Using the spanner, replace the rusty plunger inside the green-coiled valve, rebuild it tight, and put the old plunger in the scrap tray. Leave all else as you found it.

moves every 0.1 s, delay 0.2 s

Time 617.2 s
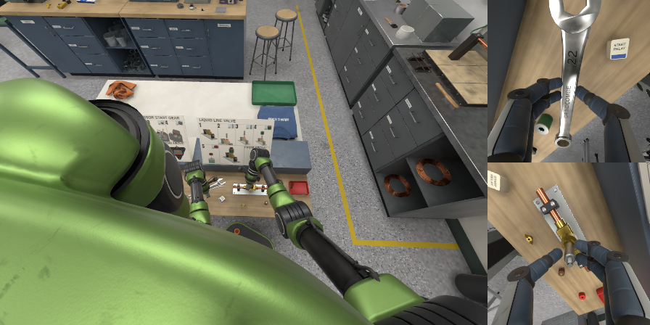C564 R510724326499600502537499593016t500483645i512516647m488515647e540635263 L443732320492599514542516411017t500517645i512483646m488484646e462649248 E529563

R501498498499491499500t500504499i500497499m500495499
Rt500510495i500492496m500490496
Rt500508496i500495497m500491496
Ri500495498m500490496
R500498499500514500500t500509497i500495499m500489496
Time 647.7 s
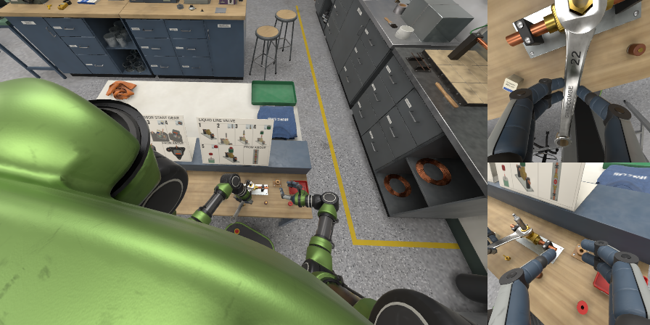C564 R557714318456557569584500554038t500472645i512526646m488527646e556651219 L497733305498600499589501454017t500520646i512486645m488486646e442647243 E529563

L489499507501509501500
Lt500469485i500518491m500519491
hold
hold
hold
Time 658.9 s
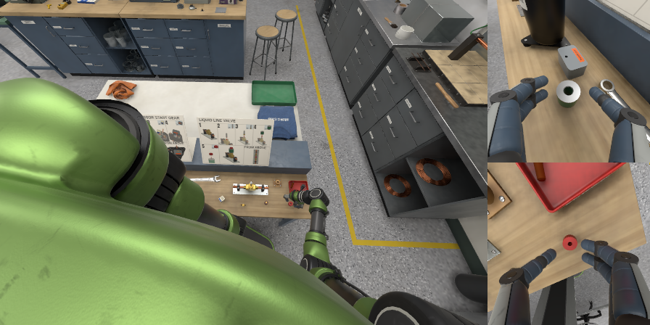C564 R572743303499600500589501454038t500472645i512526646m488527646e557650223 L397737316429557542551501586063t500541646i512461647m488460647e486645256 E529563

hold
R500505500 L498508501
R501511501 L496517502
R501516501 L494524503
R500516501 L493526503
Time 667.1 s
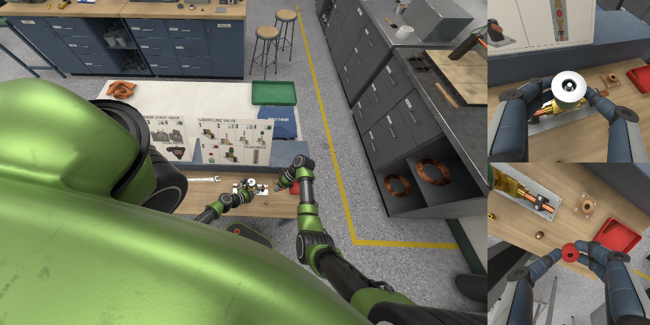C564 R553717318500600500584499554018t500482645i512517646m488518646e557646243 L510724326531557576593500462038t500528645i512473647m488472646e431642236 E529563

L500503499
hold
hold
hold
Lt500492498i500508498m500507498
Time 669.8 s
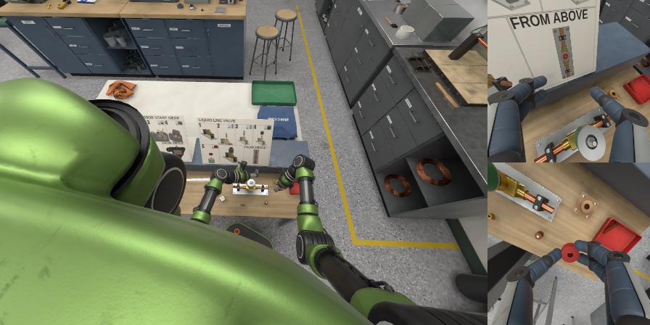C564 R552717318500600500584500554018t500482645i512516645m488518646e557646242 L507712347544561566585497447065t500542645i512459647m488460646e449647240 E529563

R475493504500491500500 L438510489502499497500
R458490508500485500500 L438504485503497500500
R446488511500481500500 L439500481502496503500
R438489512500478500500 L440498478502495504500
R435491512500477501500 L443498474502494505500
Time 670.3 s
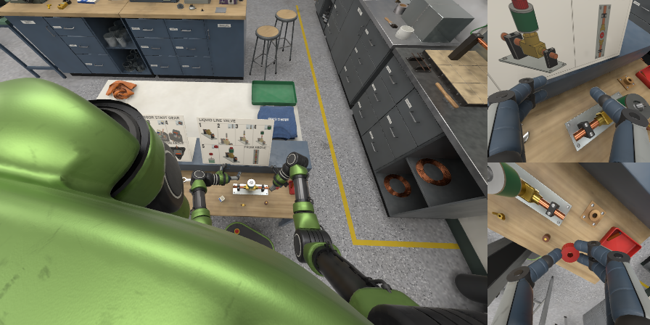C564 R544715320500600500578499563018t500482645i512516645m488518646e555646244 L481718345548558566583493445065t500542645i512459647m488460646e463648244 E529563

R437495511500478501500 L450498474503493504500
R443498510500480501500 L462499476503494503500
R454499507500484500500t500511496i500491496m500489497 L475499483502495502500
R466499505500488500500t500513495i500489496m500488496 L487499490
R478499503500492501500t500512496i500490496m500489496
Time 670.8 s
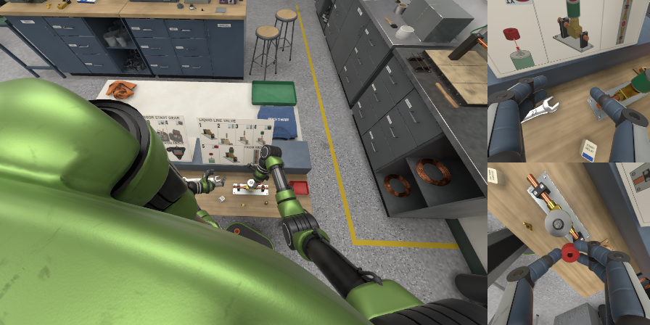C564 R518713325500600500555500584018t500482645i512516645m488518646e546641255 L460718335540557572588499452065t500542645i512459647m488460646e474647247 E529563

R487500501500495501500t500510497i500492497m500490497
R493499500
hold
R499499499
hold
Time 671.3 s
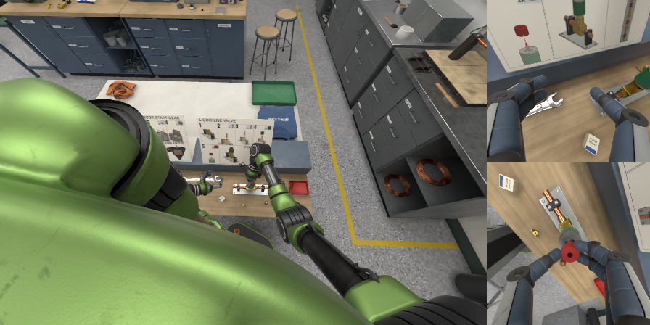C564 R510713326500600500546500589018t500482645i512516645m488518646e541637260 L458717334538558572589500454065t500542645i512459647m488460646e476647247 E529563

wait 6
R501501499
R501503499
R501505500
R500506500
R501506499
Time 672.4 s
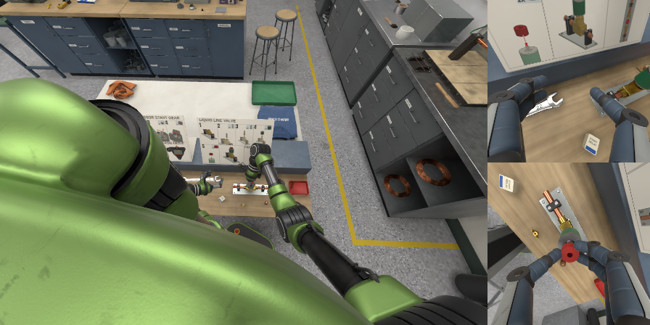C564 R510714326500600500546500589018t500482645i512516645m488518646e541637261 L458717334538558572589500454065t500542645i512459647m488460646e476647247 E529563

R500506499
R501506499
R500506499
hold
hold
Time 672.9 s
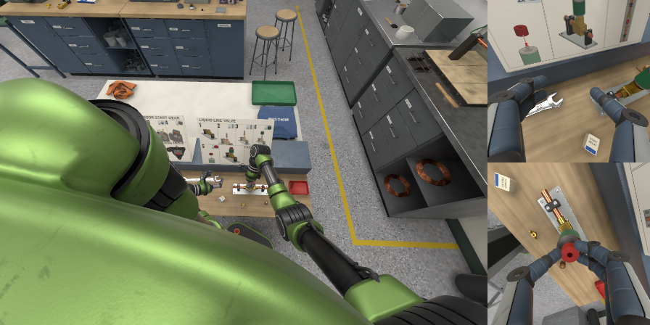C564 R510717327500600500546500589018t500482645i512516645m488518646e540637262 L458717334538558572589500454065t500542645i512459647m488460646e476647247 E529563

R501500499t500512496
Rt500511496
hold
Rt500513495i500491497m500489496
Rt500516494i500489496m500487496
Rt500517493i500488495m500486495
R500500499501516500500
R500500499501538500500
R500500499500557500500
R500500499500567501500
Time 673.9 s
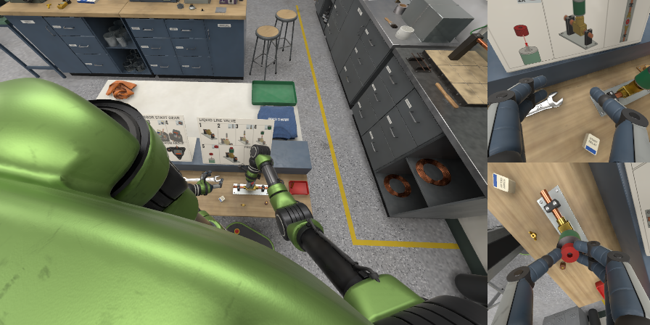C564 R510717327500600500549500587017t500482645i512515645m488518646e541637262 L458717334538558572589500454065t500542645i512459647m488460646e477647247 E529563

R500500499500571501500
R500500499500572501500
R500500499500572501500
R500500499501572501500
R500500499501569501500
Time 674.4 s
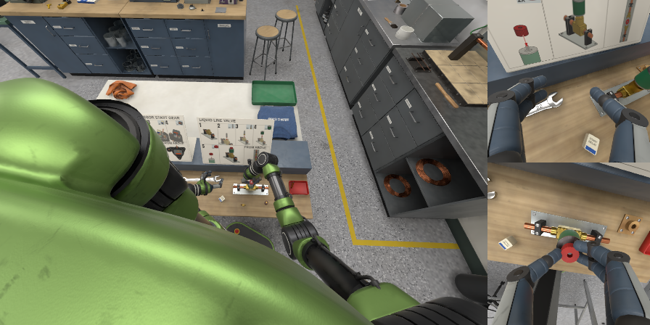C564 R510717327501600500599499515017t500482645i512515645m488518646e546644247 L458717334538558572589500454065t500542645i512459647m488460646e476647248 E529563

R500500499502566501500
R500499499502554501500t500509497i500494498m500492498
R499498499502534501500t500501500i500499500m500499500
R499498499502506501500t500499500i500501500m500501500
R499498499501477500500t500497500i500502500m500502500
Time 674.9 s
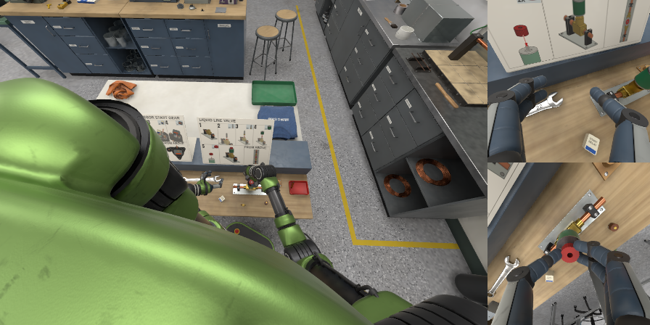C564 R511717328501600499569499427018t500482645i512516645m488518646e548649234 L458717334538558572589500454065t500542645i512459647m488460646e476647248 E529563

R499499498500455500500t500497500i500503500m500503500
R499499498500440500500t500495500i500505500m500505500
R499499499500433500500t500495500i500506501
R499498499501429501500
R499498499500428501500t500498500
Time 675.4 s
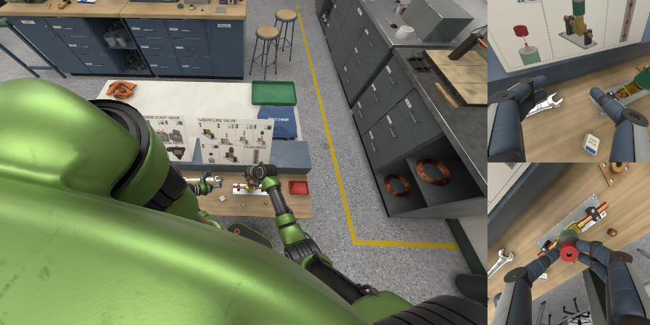C564 R510717327501600499587499450026t500478645i512520645m488522647e547648236 L458717334538558572589500454065t500542645i512459647m488460646e476647248 E529563

R499498498500428501500m500501500
R500498498499429501500t500505500i500496500m500495500
R500498498499429500500
R500498498498434500500i500495500m500495500
R500498498498454500500t500505500i500495500m500495500
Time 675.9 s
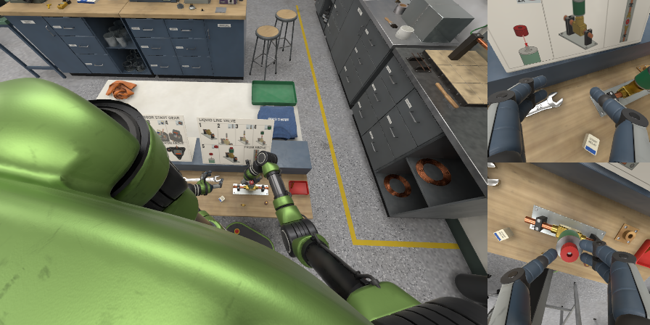C564 R510717327501600502587499548032t500475645i512524646m488524647e544642252 L458717334538558572589500454065t500542645i512459647m488460646e476647247 E529563

R500498497498475500500t500502500i500499500m500498500
Rt500508497i500495498m500494498
R501499498t500512495i500491497m500490496
Rt500507498i500495499m500493498
Rt500507497i500494498m500492497
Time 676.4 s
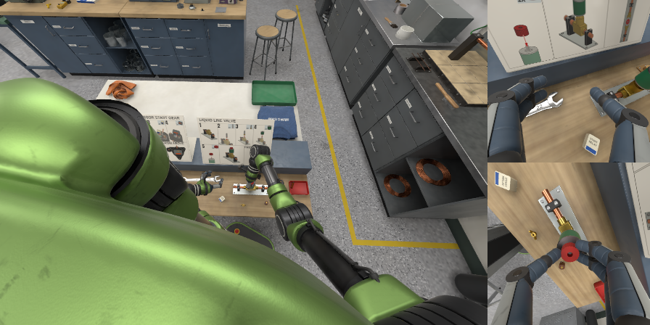C564 R510717326499600500544500590021t500481645i512518646m488519647e540636262 L458717334538558572589500454065t500542645i512459647m488460646e477647247 E529563

R500499499501515499500t500511496i500491497m500489496
R500499500501537499500i500492497
R500499500501557500500i500491497
R500499500500567501500t500512496
R500499500500571501500t500513495m500488496
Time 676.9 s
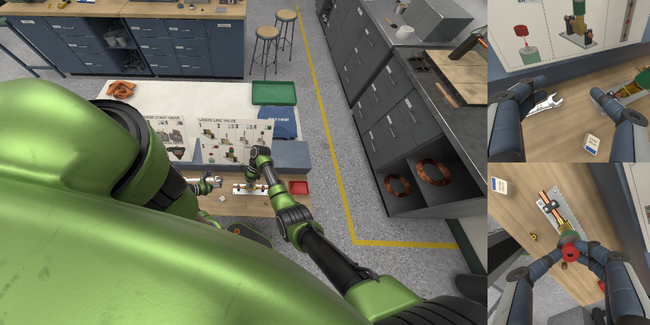C564 R510717326501600500556499583018t500483644i512516646m488518646e541638260 L458717334538558572589500454065t500542645i512459647m488460646e477647247 E529563

R500499500500572501500t500514494i500490496m500487495
R500499500501572501500t500516494i500488496m500485495
R500498499501572501500t500517493
R501498499501570501500
R501499499502567501500
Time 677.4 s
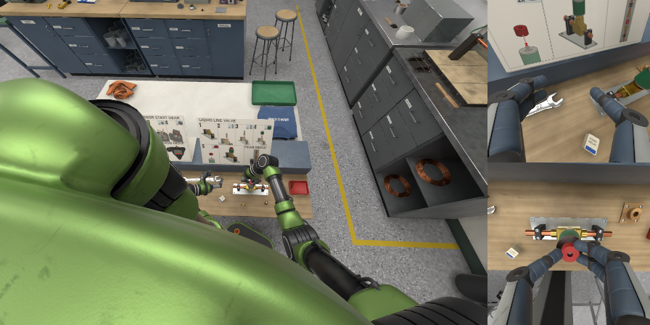C564 R510717327501600499600499497017t500483644i512516645m488517646e546646244 L458717334538558572589500454065t500542645i512459647m488460646e476647248 E529563

R500498500502557501500t500510497i500493498m500491497
R500498499502536500500t500502500i500499500m500499500
R499498499502509500500t500499500i500501500m500501500
R499499499501479500500t500498500i500502500m500502500
R499500498500456499500t500497499i500503499m500503499
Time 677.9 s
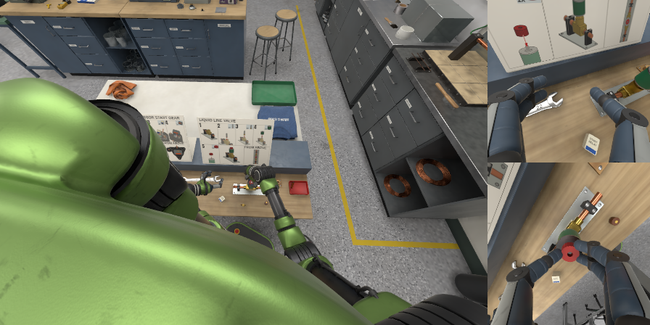C564 R510717327500600499562500421018t500482645i512516646m488518647e548649232 L458717334538558572589500454065t500542645i512459647m488460646e476647248 E529563

R499500498500441500500t500495500i500505500m500506500
R499499499500433500500t500494500i500506500m500506500
R499499499500430501500t500494501
R500498499500429501500t500497501m500502500
R500498498500428501500
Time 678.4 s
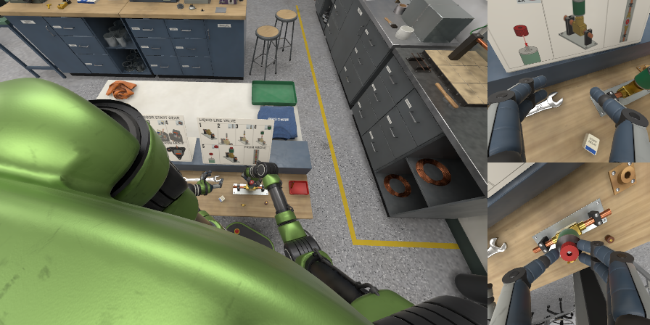C564 R510717327501600500594499467029t500477644i512522646m488523647e547647239 L458717334538558572589500454065t500542645i512459647m488460646e476647248 E529563

R500498498499428501500t500503500i500497500m500496500
R500499498499428500500t500505500m500495500
R501499497498432500500i500496500m500495500
R501498497498452500500t500505500i500496500m500495500
R501498497498474500500t500505500i500496500m500496500
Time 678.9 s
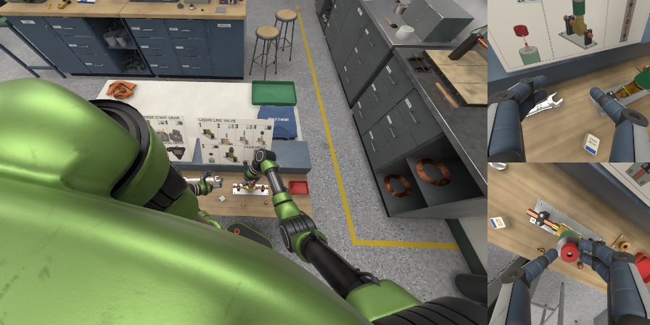C564 R510717327500600502577499564030t500476645i512523646m488523647e543640256 L458717334538558572589500454065t500542645i512459647m488460646e476647247 E529563

R501499498499490499500i500496500
R501499498t500505498i500497499m500495498
Rt500515493i500490496m500487495
Rt500523488i500484493m500481492
R501499499500513500500t500519492i500486495m500484494
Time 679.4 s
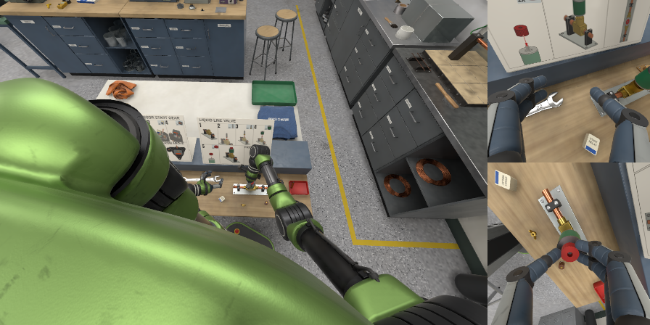C564 R510717326500600500543500590021t500480646i512518646m488519647e540636262 L458717334538558572589500454065t500542645i512459647m488460646e476647247 E529563

R501499500500535500500t500519492i500486495m500482493
R501498500501555500500t500520492i500485495m500481493
R501498500501567500500t500520491i500486495
R501498499500571501500t500520491i500487495m500482493
R500499499500573501500t500519492i500488496m500483494
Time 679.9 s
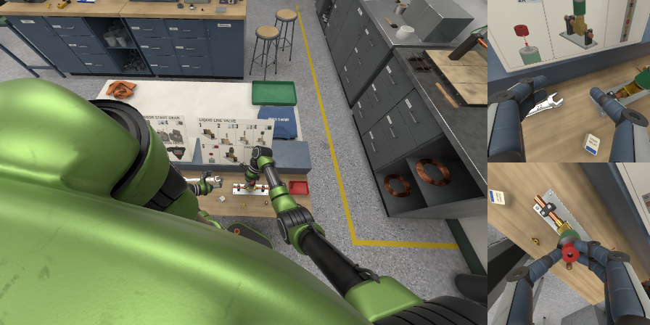C564 R510717327501600500568499573017t500482644i512516645m488518646e543639258 L458717334538558572589500454065t500542645i512459647m488460646e477647247 E529563

R500499499500573501500
R500499499501573501500t500518493i500489496m500484494
R501499499501571501500
R501499499502568501500t500516493i500489496m500484494
R500498499502559501500t500511496i500493498m500490497
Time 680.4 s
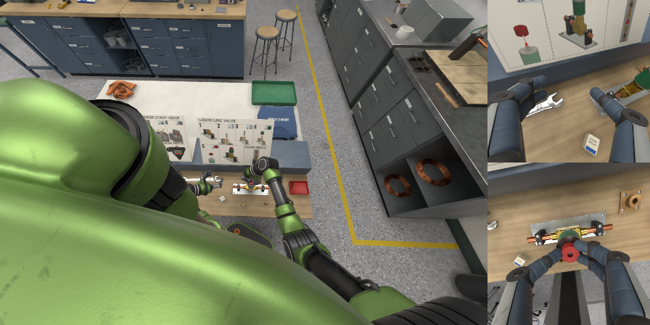C564 R510717327502600499598498479018t500482644i512516646m488518646e547647241 L458717334538558572589500454065t500542645i512459647m488460646e476647247 E529563

R499498499502539501500t500503499i500498499m500498499
R499498499502513501500t500499500i500501500m500501500
R499499498501482501500t500498500i500502500m500502500
R499499498501459500500t500497500i500503500m500503500
R499499498501442500500t500496500i500505500m500505500
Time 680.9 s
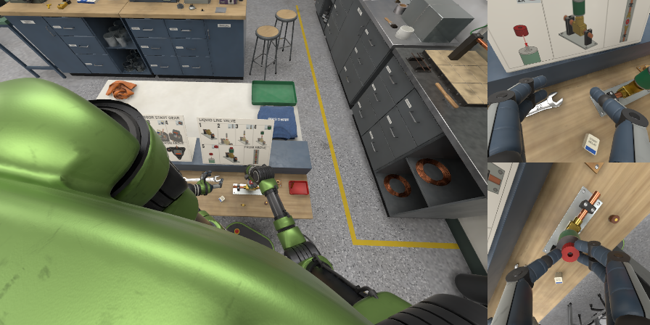C564 R510717328500600499560499420020t500481645i512517646m488519647e547649233 L458717334538558572589500454065t500542645i512459647m488460646e476647248 E529563

R499499499501434501500t500495500i500506500
R499499499500430501500
R499499499500429501500t500498501
R499498499499429501500m500501500
R500498498499428501500t500502501i500498501m500496500
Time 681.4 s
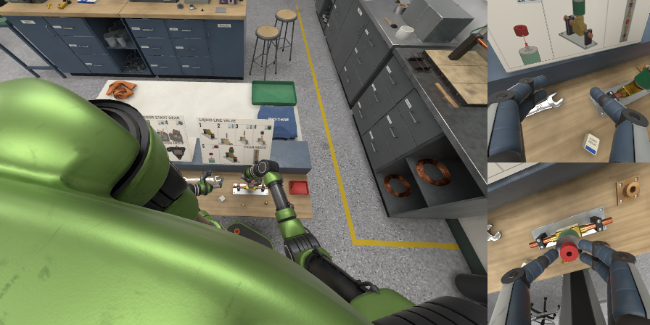C564 R510717327501600500599499484032t500475645i512524646m488524647e547647241 L458717334538558572589500454065t500542645i512459647m488460646e476647248 E529563

R500498498499428500500t500505500i500496501m500495500
R501498497499431500500t500505500m500494500
R501498497498450500500t500506500i500495500m500495500
R501498497498472499500t500503499i500497499m500498499
R501499498499489499500t500511496i500491497m500492497
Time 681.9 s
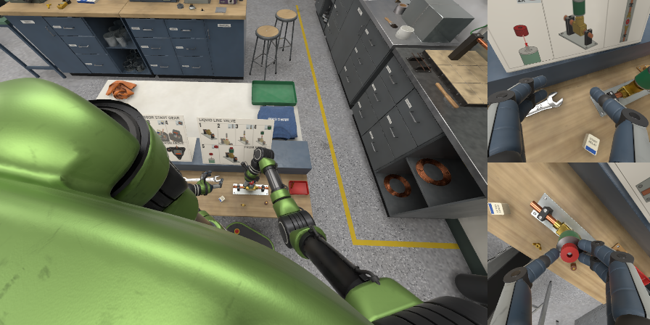C564 R510717327500600502564499577026t500478646i512522647m488520647e542639258 L458717334538558572589500454065t500542645i512459647m488460646e476647247 E529563

Rt500514494i500489496m500488496
Rt500510496i500492497m500490497
Rt500511496i500492498m500490497
R500498499500510500500t500510496
R500498500501532500500
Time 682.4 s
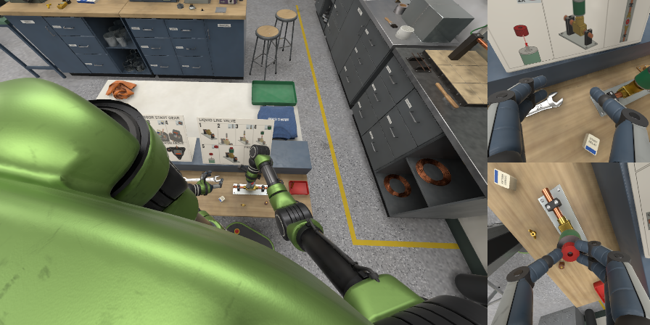C564 R510717326500600500544500590018t500483644i512517646m488518646e540636262 L458717334538558572589500454065t500542645i512459647m488460646e476647247 E529563

R500499500501553500500
R500498500501566500500
R500498500500570501500
R500499500500572501500i500494498m500492497
R500499500500572502500t500511496m500491497
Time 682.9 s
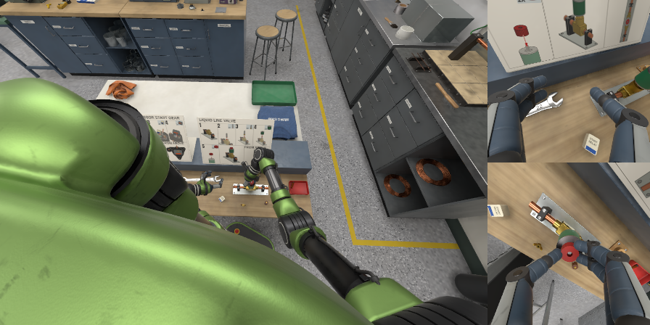C564 R510717327501600501580499559017t500482644i512516646m488517646e544641255 L458717334538558572589500454065t500542645i512459647m488460646e476647247 E529563

R500499500501572501500t500513495i500492497m500490496
R500499500501571501500t500514495i500491497m500488496
R500498499502568501500
R500498500502560501500t500510496i500494497m500492497
R500498500502540501500t500503499i500498499m500498499
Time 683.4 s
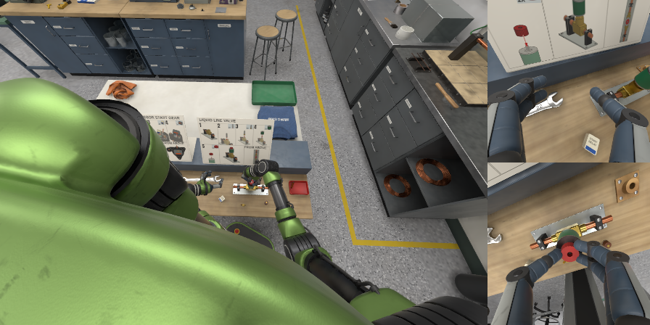C564 R510717327501600499592498461017t500482644i512516646m488517646e547647238 L458717334538558572589500454065t500542645i512459647m488460646e476647248 E529563

R499498499502515501500t500499500i500501500m500501500
R499499499501484500500t500497500i500502500m500502500
R499499498500460500500t500496500i500503500m500503500
R500499498500443500500t500495500i500505500m500505500
R499499499500435500500t500495501i500506501m500506500
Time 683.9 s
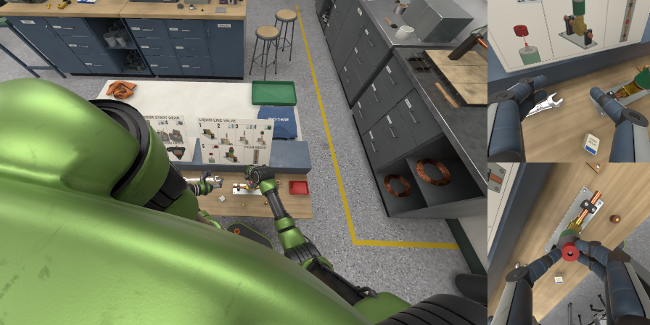C564 R510717328500600500564500423021t500481645i512518646m488519647e548649232 L458717334538558572589500454065t500542645i512459647m488460646e476647248 E529563

R499499499500430501500m500504500
R499499498500429501500i500503500
R499499498499428501500t500499500
R500499497499428501500t500502500i500497500m500497500
R500498497499428500500t500505500i500495500m500495500
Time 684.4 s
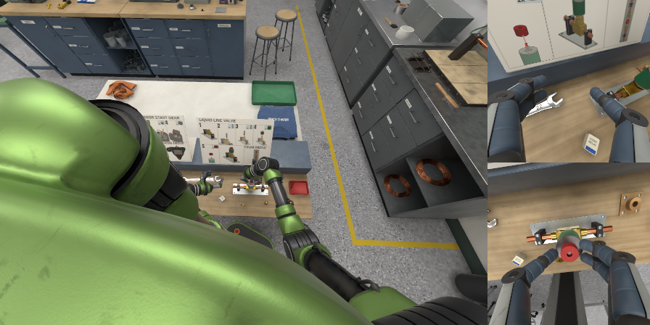C564 R510717327501600501600499503033t500475645i512524647m488525647e546646244 L458717334538558572589500454065t500542645i512459647m488460646e476647248 E529563

R501498497499430500500
R501498497498447500500t500505500i500495500m500495500
Rt500501500i500499500m500499500
R501499497498488499500t500509497i500493498m500493498
R501499498t500518492i500488495m500487495
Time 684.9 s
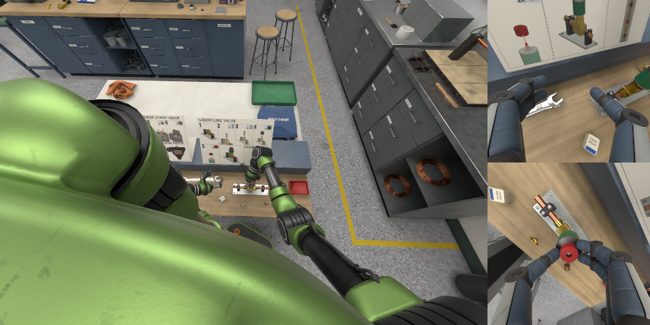C564 R510717327499600502553499585024t500479646i512520646m488520647e541638260 L458717334538558572589500454065t500542645i512459647m488460646e476647247 E529563

Ri500487495m500487495
Rt500518492i500486495m500485495
R501498499501509500500t500521491i500483494m500483494
R501498500501530500500t500522490m500482493
R501498500501551500500t500521490i500484494
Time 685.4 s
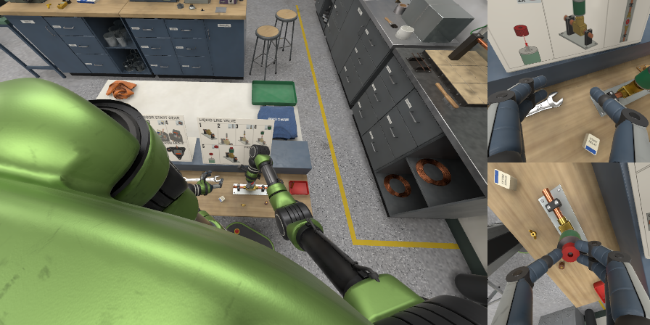C564 R510717326500600500543500590018t500482644i512517646m488518646e540636263 L458717334538558572589500454065t500542645i512459647m488460646e477647247 E529563

R501498499500565500500t500520491i500486495m500483494
R501498499500571501500
R501499499500573501500
R501499499500573501500t500519492i500487495m500485494
R501499499501573501500t500518492i500488495
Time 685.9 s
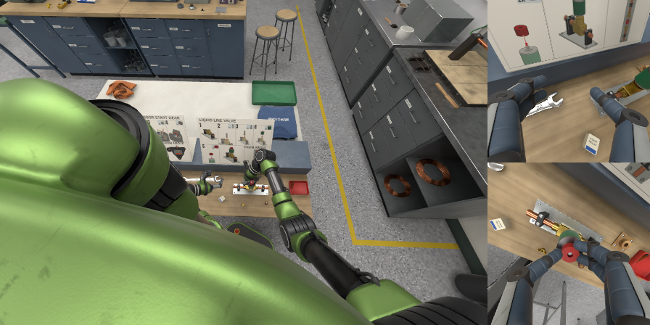C564 R510717327501600501590499544017t500482644i512516646m488518646e545642252 L458717334538558572589500454065t500542645i512459647m488460646e477647247 E529563

R500498499501572501500t500518493
R500498498502569502500
R500498499502562502500t500513495i500491497m500489496
R499498499502543502500t500505498i500497499m500496499
R499498499502519501500t500499500i500501500m500501500
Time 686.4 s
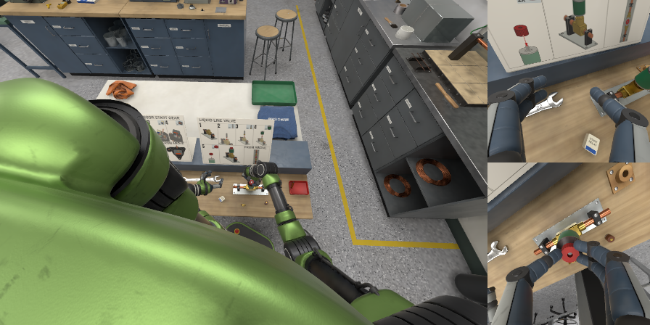C564 R510717327502600499584498446018t500482644i512516646m488518646e547648236 L458717334538558572589500454065t500542645i512459647m488460646e476647247 E529563

R499499498501488500500t500498500i500502500m500502500
R499499498501463500500t500497500i500503500m500503500
R499499498500445500500t500497500i500504500m500504500
R499499499500436500500t500495500i500506500m500504500
R499499499500431501500m500504500
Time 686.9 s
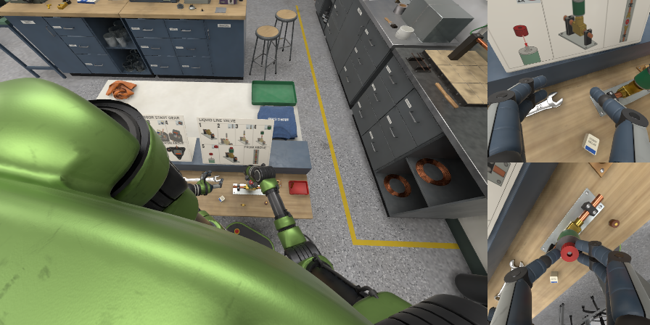C564 R510717327501600500573499431023t500479645i512519646m488520646e548649234 L458717334538558572589500454065t500542645i512459647m488460646e476647248 E529563

R499498499500429501500
R499498498500428501500
R500498498499428501500i500499500m500499500
R500499498499428500500t500504500i500496500m500495500
R500498498499429500500
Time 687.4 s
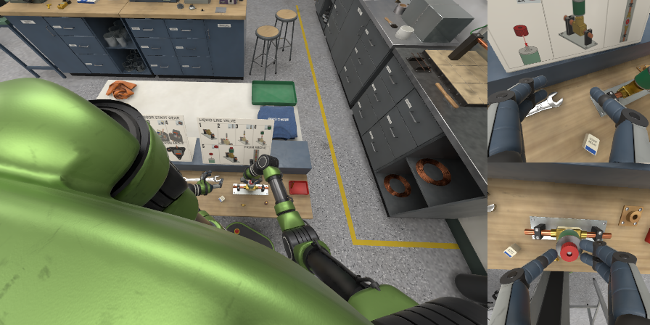C564 R510717327501600501598499521034t500474645i512524646m488525646e546644247 L458717334538558572589500454065t500542645i512459647m488460646e476647247 E529563

R501498497498445500500i500496500m500495500
R500498497498468500500t500503500i500496500m500495500
Rt500503500i500496500
Rt500503501m500501500
Rt500501501i500501501m500499500
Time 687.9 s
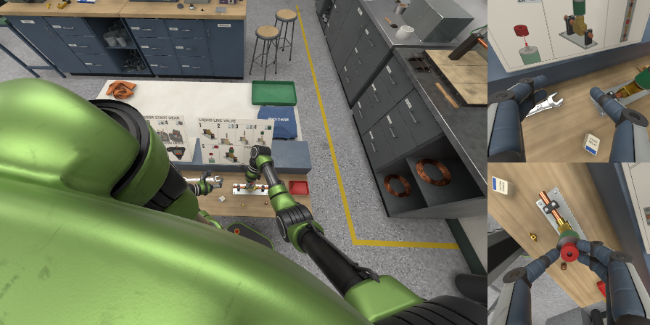C564 R510717326499600501547500588025t500478645i512520646m488520647e541637261 L458718334538558572589500454065t500542645i512459647m488460646e477647247 E529563

Rt500506498i500496499m500493498
R500500499500506500500t500510496i500492497m500489497
R500500500500527500500t500507497i500493498m500491498
R500500500500549500500t500507497i500494498m500491497
R500499500501564500500t500508497i500494498m500490497
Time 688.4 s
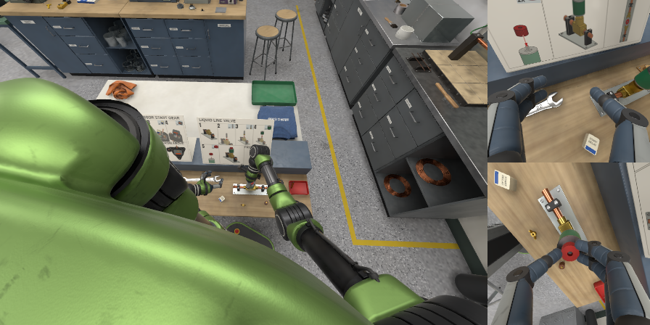C564 R510717326500600500545500589019t500482645i512517646m488519647e540636262 L458717334538558572589500454065t500542645i512459647m488460646e476647247 E529563

R500499499501570500500t500510496i500494498
R500499499500572501500t500512495i500493497m500489496
R500499500500572501500t500514494i500491496m500488495
R500499500501572501500t500514494i500490496m500487495
R500499500501571501500t500515494i500490496m500486495
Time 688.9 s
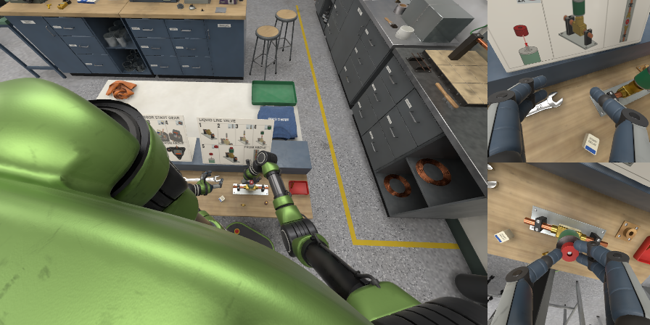C564 R510717327501600500597499526018t500482644i512516646m488517646e545644249 L458717334538558572589500454065t500542645i512459647m488460646e476647248 E529563

R500499499502569501500t500517493i500488496m500484494
R500499500502563501500t500514495i500490497m500487496
R500499500502544501500t500505498i500496499m500495498
R499499499502521501500t500499500i500501500m500501500
R499499499501490500500t500498500i500502500m500502500
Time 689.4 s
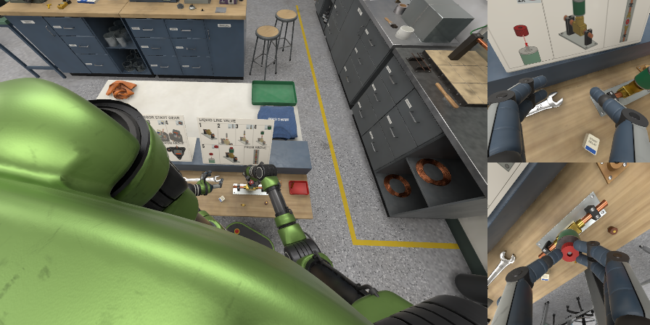C564 R510718327501600499573499432017t500483644i512515645m488517646e548648234 L458717334538558572589500454065t500542645i512459647m488460646e476647248 E529563

R499499499501465499500t500497500i500503500m500503500
R499499499500446499500t500496500i500504500m500504500
R499499499500436500500
R499499498500431501500
R500499498500429502500i500503500m500503500
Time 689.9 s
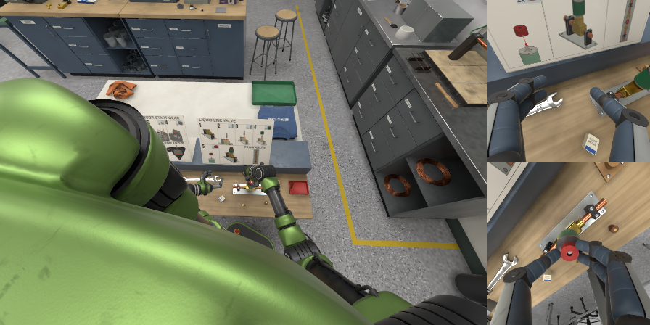C564 R510717327501600500582499442024t500479644i512519646m488521647e547648235 L458717334538558572589500454065t500542645i512459647m488460646e476647248 E529563

R500499498500428502500t500498501i500503500
R500499498499428501500i500501501m500499500
R500498498499428500500t500502501i500497501m500495500
R500498498499429500500
R501498497498443500500t500504500i500495500m500495500
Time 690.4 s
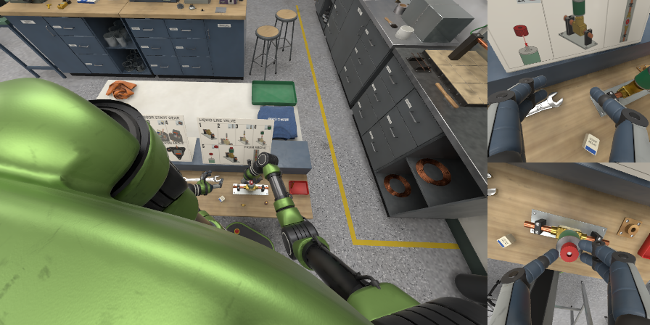C564 R510718327500600501592499539031t500476645i512523646m488524647e545643251 L458717334538558572589500454065t500542645i512459647m488460646e476647248 E529563

R500498497498465500500t500504500i500496500m500496500
Rt500501500i500499500m500499500
Rt500511496i500491497m500491497
Rt500520491i500483493m500483493
Rt500522489i500481492m500481492
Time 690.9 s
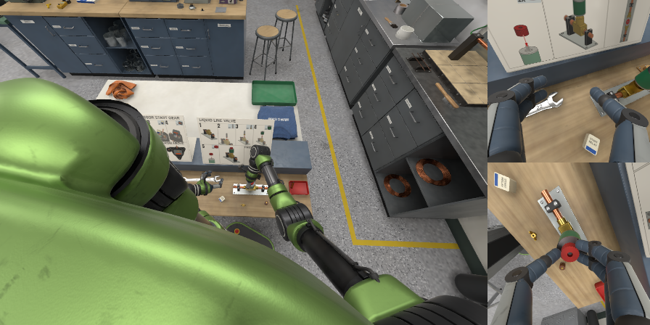C564 R510717326499600500544500590022t500480645i512519647m488519647e540636262 L458718334538558572589500454065t500542645i512459647m488460646e477647247 E529563

Rt500520491i500482493m500482493
Rt500513495i500488496m500487496
R502498499t500512496i500489496m500488496
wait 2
R501498498500504500500
R501498499501523499500t500516494i500487495m500486495
